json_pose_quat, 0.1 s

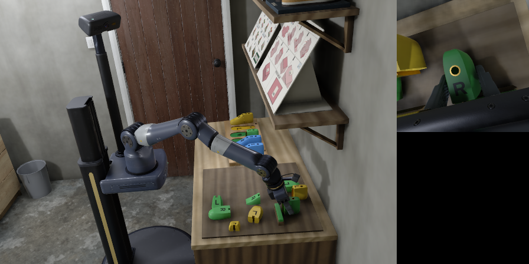R 707 -363 34, 40 0 -92, -1 -100 0, 46. Base. Camera 438 -1531 1005, -5 89 -45, 99 0 -10
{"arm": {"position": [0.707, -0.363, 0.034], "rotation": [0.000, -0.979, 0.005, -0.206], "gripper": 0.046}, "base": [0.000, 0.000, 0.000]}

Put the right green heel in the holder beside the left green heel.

{"arm": {"position": [0.707, -0.363, 0.041], "rotation": [0.000, -0.979, 0.005, -0.205], "gripper": 0.036}}
